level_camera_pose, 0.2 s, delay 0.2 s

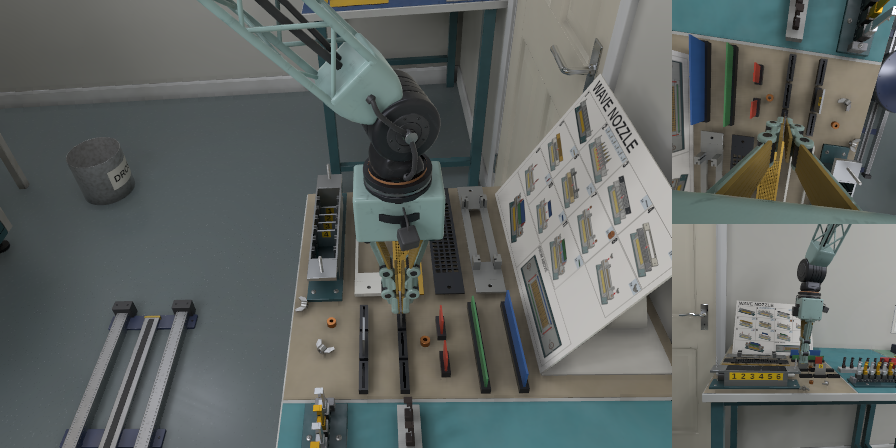R 42 706 591, 0 100 0, -100 0 4, 2. Camera 766, -6 67 74, 100 9 0
R510677398500600500400500504002

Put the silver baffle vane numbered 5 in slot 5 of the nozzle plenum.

R510666399500600500401500515000
